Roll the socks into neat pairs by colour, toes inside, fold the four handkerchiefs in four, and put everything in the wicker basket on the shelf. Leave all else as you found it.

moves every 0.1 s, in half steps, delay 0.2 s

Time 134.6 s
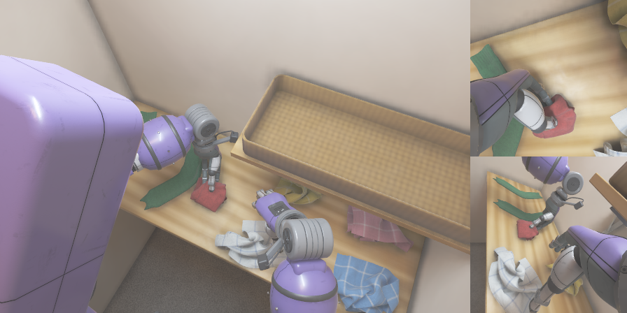C560 R504693318500600500459500591096t515488623i521606624m504607625r487607622e511686237 L467725358495567426496426433022t513472624i520435625m504435625r487436621e407664334

L501496513504500500500t501502500i501498500m500498500r500497500
L501496513504500500500
L501494513504500500500t500502500i500498500m500498500r500498500
L502494512504500500500
L502494512509500500500t500502500i500498500m500497500r500498500
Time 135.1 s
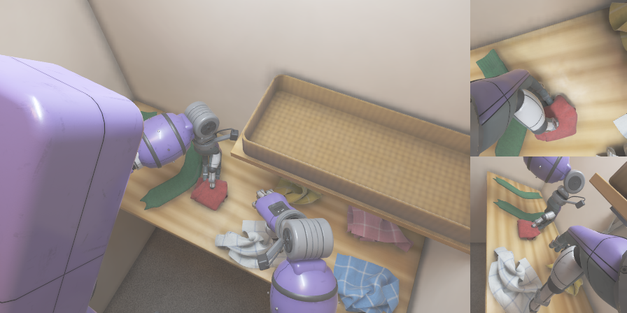C560 R504693318500600500459500591096t515488623i521606624m504607625r487607622e511686237 L468724361495570429496428430027t515474624i521433626m504433625r487432621e408663335

L502488508518502499500t500504500i500496500m500496500r500496500
L499480503529502498500t500502500i500497500m500498500r500497500
L500474500535504496500t500507500i500493500m500494500r500493500e455506502
L499474498535504496500t500502500i500498500m500498500r500498500
L500474500535502496500t500507500i500493500m500493500r500493500
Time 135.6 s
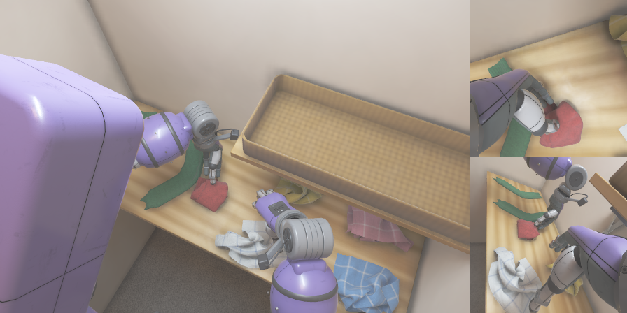C560 R504693318500600500459500591096t515488623i521606624m504607625r487607622e511686237 L468721364496578438494438422034t515477624i521429625m504429625r487428621e404664335

L501476497535502496500t500502500i500499500m500498500r500499500
L500480491530506497500t500507500i500494500m500493500r500493500
L499486482529508498500t500502500i500499500m500499500r500499500
L497490479526510497500t500507500i500493500m500494500r500493500
L496492477528510496500t500502500i500498500m500499500r501499500
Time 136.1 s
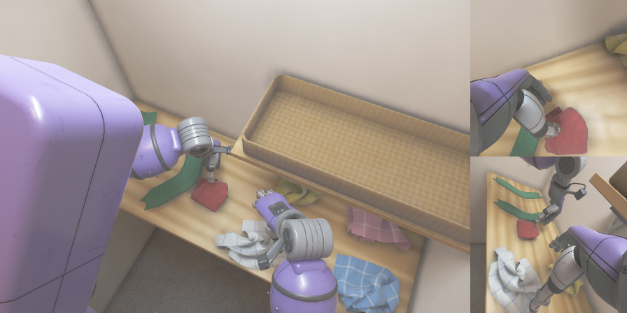C560 R504693318500600500459500591096t515488623i521606624m504607625r487607622e511686237 L468715364497594465490465407046t515483624i521423626m504422625r487422621e395665335

L495492480525510495500t500507500i500493500m500493500r501493500
L497492479525510495500t500502500i500499500m500498500r500499500
L497492479525510495500t500507500i500494500m500493500r500493500
L497492479525508495500t500509500i500491500m500491500r500491500
L498494485517506497500
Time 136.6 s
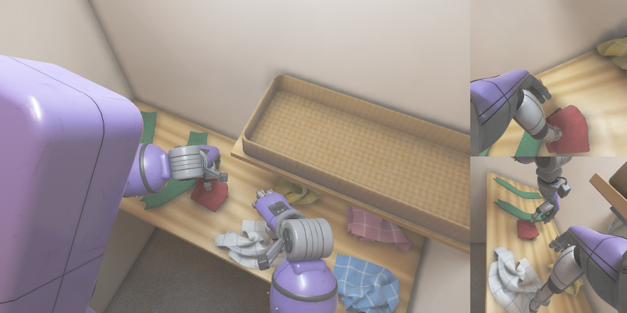C560 R504693318500600500459500591096t515488623i521606624m504607625r487607622e511686237 L467713359499600490480490403060t515491624i521416626m504416625r488415621e387668331

hold
hold
hold
hold
hold
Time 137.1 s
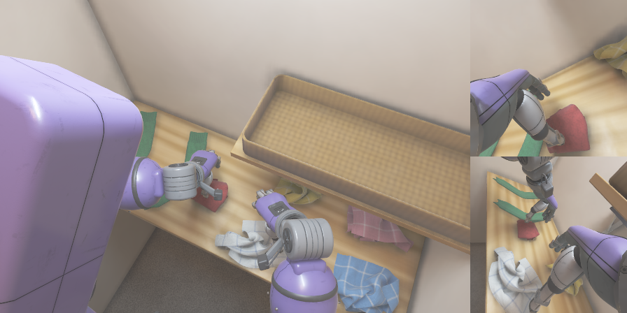C560 R504693318500600500459500591096t515488623i521606624m504607625r487607622e511686237 L467712357500600500476500403077t514499624i521407626m504407625r488406621e385669331

L503498501497502499500
L505494502496504498500e500506496
L508488502494506494500e500512488
L510486501493508492500e500520479
L508482507493508492500e500522475
L503482510492510491500e499526470
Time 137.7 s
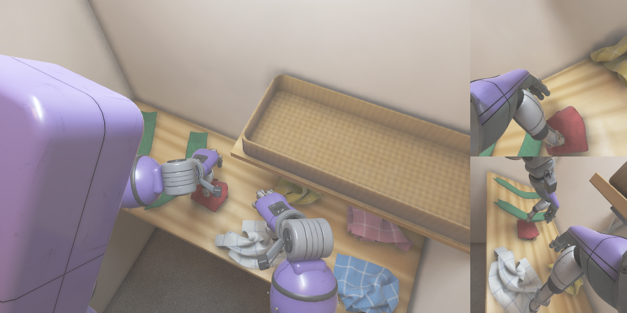C560 R504693318500600500459500591096t515488623i521606624m504607625r487607622e511687237 L468710357503600497473498404078t514500624i521407626m504407625r488406621e385670330

L498478517491510489500e496528465
L488480523493510488500e495530459
L477480529497510486500e492532454
L464488534498508488500e490534450
L447492541500506488500e490534446
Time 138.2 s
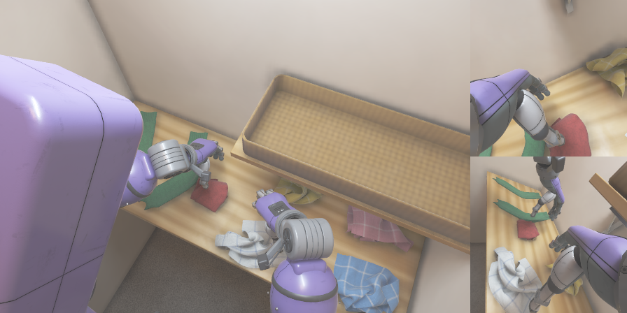C560 R504693318500600500459500591096t515488623i521606624m504607625r487607622e511686237 L468705361511599490465495407078t514500624i521407626m504407625r488406621e385677322

L431498544503504489500e487532441
L414504544507500492500e483528438
L396512543509498495500e483526434
L382518539511494499500e483522434
L371526532510492501500e483520434
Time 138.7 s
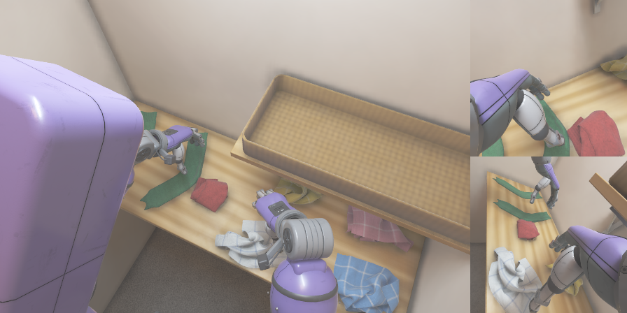C560 R504693318500600500459500591096t515488623i521606624m504607625r487607622e511687237 L452704371521597491461500408078t514500624i521407626m504407625r488406621e381685308

L363530522510492506500e482516436
L360530513510492510500e483512438
L361528505510490513500e484508440
L366526495509490516500e486504446
L374526489509490516500e485504449
